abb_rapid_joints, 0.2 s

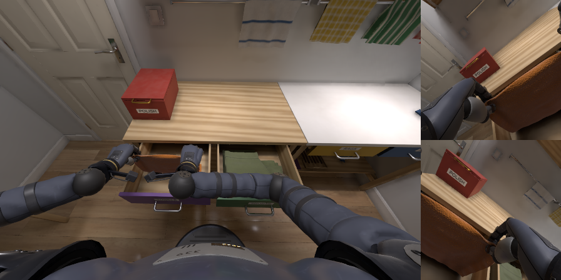R joints 40 3 -83 112 -18 -107 78, 428 84 217, 35 -1 -94, 94 -3 35, 1, tips 14 42 123, 17 58 125, 4 58 125, -12 52 119, -27 54 109. L joints 2 84 -39 136 -6 -48 88, 433 309 215, 34 -1 -94, -94 3 -34, 0, tips 14 -44 122, 17 -59 126, 4 -56 124, -12 -48 119, -28 -53 109. Torso joints 682. Base. Head 0 52. Camera 125 0 732, 62 0 -79, 0 -100 0
T_ROB_R: MoveAbsJ [39.9,3.0,-82.5,111.9,-18.1,-107.3,78.1], vmax, fine, tool0;
T_ROB_R: g_MoveTo 1.2;
T_ROB_R: Set_thumb [14.3,41.8,122.8];
T_ROB_R: Set_index [17.2,58.2,124.9];
T_ROB_R: Set_middle [4.2,57.9,125.3];
T_ROB_R: Set_ring [-12.3,51.7,119.4];
T_ROB_R: Set_little [-27.5,53.7,109.3];
T_ROB_L: MoveAbsJ [1.8,83.8,-39.3,135.7,-5.9,-47.8,88.0], vmax, fine, tool0;
T_ROB_L: g_MoveTo 0.0;
T_ROB_L: Set_thumb [14.3,-44.1,122.2];
T_ROB_L: Set_index [17.3,-59.4,125.8];
T_ROB_L: Set_middle [3.8,-55.8,124.3];
T_ROB_L: Set_ring [-11.9,-48.5,119.3];
T_ROB_L: Set_little [-27.6,-53.2,108.7];
Set_torso [682.4];
Set_base [0.0,0.0,0.0];
Set_head [0.1,52.0];

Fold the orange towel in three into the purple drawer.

T_ROB_R: MoveAbsJ [37.9,3.2,-83.4,112.0,-18.5,-107.4,78.8], vmax, fine, tool0;
T_ROB_R: g_MoveTo 0.3;
T_ROB_R: Set_thumb [19.2,72.3,106.5];
T_ROB_R: Set_index [19.4,39.7,116.9];
T_ROB_R: Set_middle [4.7,47.7,121.0];
T_ROB_R: Set_ring [-12.3,51.5,119.3];
T_ROB_L: MoveAbsJ [-0.4,84.3,-40.4,135.7,-8.4,-47.6,90.1], vmax, fine, tool0;
T_ROB_L: Set_thumb [19.6,-72.9,106.1];
T_ROB_L: Set_index [19.2,-37.7,116.5];
T_ROB_L: Set_middle [4.8,-47.7,120.3];
T_ROB_L: Set_ring [-11.8,-48.3,119.2];
T_ROB_L: Set_little [-27.7,-53.2,108.7];
